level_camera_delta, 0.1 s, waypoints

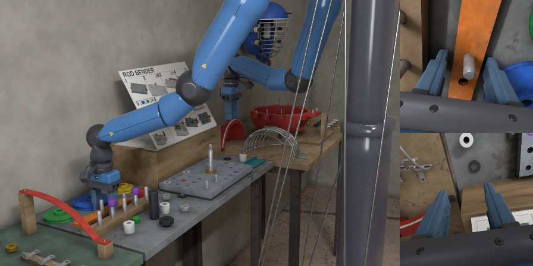R 120 364 1803, 0 100 0, -51 0 -86, 48. L -295 531 1263, 0 100 0, -86 0 51, 51. Base. Camera 546, -1 23 97, 100 2 0

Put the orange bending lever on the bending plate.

R502500500 L500498500500499500500 B500500500
